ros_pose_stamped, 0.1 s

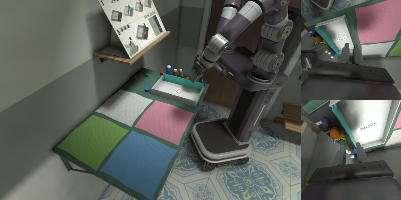R 361 -4 145, 32 -38 -87, 77 64 0, 34. L 441 189 216, 16 -34 -93, 90 45 -1, 15. Base. Camera 794 890 704, -13 -76 -64, -98 18 -1
right_pose: {position: {x: 0.3614, y: -0.0038, z: 0.1446}, orientation: {x: 0.412, y: 0.874, z: -0.110, w: 0.234}}
right_gripper: {position: 0.0339}
left_pose: {position: {x: 0.4407, y: 0.1887, z: 0.2157}, orientation: {x: 0.516, y: 0.835, z: -0.103, w: 0.161}}
left_gripper: {position: 0.0150}
base: {forward: 0.0000, left: 0.0000, turn_left: 0.000}

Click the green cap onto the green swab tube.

right_pose: {position: {x: 0.4002, y: -0.0138, z: 0.1387}, orientation: {x: 0.411, y: 0.872, z: -0.112, w: 0.242}}
left_pose: {position: {x: 0.4408, y: 0.1887, z: 0.2157}, orientation: {x: 0.516, y: 0.835, z: -0.103, w: 0.161}}
